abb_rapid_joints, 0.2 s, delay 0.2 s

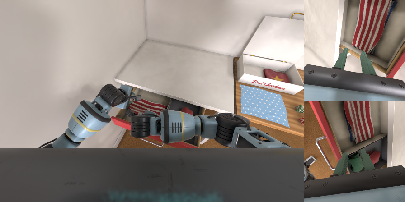R joints 68 8 -89 101 21 -104 19, 409 2 168, 48 -19 -86, 80 -32 51, 34. L joints 44 20 -38 102 20 -76 -70, 543 116 199, 54 -21 -81, -75 30 -58, 34. Torso joints 469. Base. Head 0 55. Camera 144 0 737, 57 0 -82, 0 -100 0
T_ROB_R: MoveAbsJ [67.9,7.9,-89.0,100.7,20.7,-103.8,19.2], vmax, fine, tool0;
T_ROB_R: g_MoveTo 34.2;
T_ROB_L: MoveAbsJ [43.8,20.2,-38.0,102.5,20.1,-75.8,-69.8], vmax, fine, tool0;
T_ROB_L: g_MoveTo 34.3;
Set_torso [469.5];
Set_base [0.0,0.0,0.0];
Set_head [0.0,54.9];

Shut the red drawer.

T_ROB_R: MoveAbsJ [63.1,5.8,-94.2,103.4,14.8,-108.2,24.5], vmax, fine, tool0;
T_ROB_L: MoveAbsJ [42.0,21.8,-36.9,107.0,18.4,-72.7,-68.7], vmax, fine, tool0;
Set_base [0.2,-0.2,0.0];
Set_head [0.0,54.8];
